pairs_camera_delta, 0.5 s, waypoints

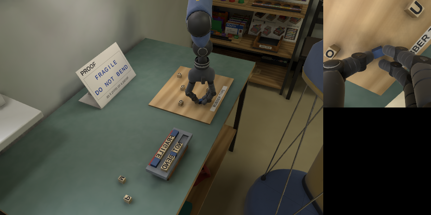R 175 -37 1180, 7 74 67, 100 -9 -1, 12, tips 0 -18 176, 15 19 178, -15 14 176. Camera 797, -4 -75 -66

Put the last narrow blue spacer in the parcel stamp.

position x=-2 y=-14 z=-13 grip=-12 thumb thumb_x=+0 thumb_y=+9 thumb_z=-3 index index_x=+0 index_y=-12 index_z=-4 middle middle_x=+0 middle_y=-4 middle_z=-1
